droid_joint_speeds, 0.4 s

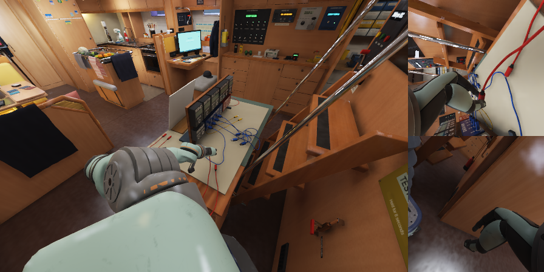R joints -27 31 -25 74 12 1 12, 131 -339 610, 0 0 -100, 99 17 0, 13, tips 13 22 105, 13 57 105, 6 37 62. L joints -39 48 10 131 21 -52 10, 271 482 940, 23 62 -75, -94 34 0, 1, tips 13 -30 104, 14 -49 105, 6 -37 54. Torso joints 352. Base. Head 62 42. Camera 44 74 1488, 33 66 -68, 88 -47 -3

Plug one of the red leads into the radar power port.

[0.00, 0.00, 0.00, 0.00, 0.00, 0.00, 0.00, 0.84, 0.000, 0.000, 0.000, 0.000, 0.000, 0.000, 0.000, 0.000, 0.000, 1.00, -0.35, 0.01, -0.38, 0.16, -1.42, 0.64, 1.00, 0.000, 0.000, 0.000, 0.000, 0.000, 0.000, 0.000, 0.000, 0.000, 0.000, 0.000, 0.000, 0.000, 0.00, 0.00]
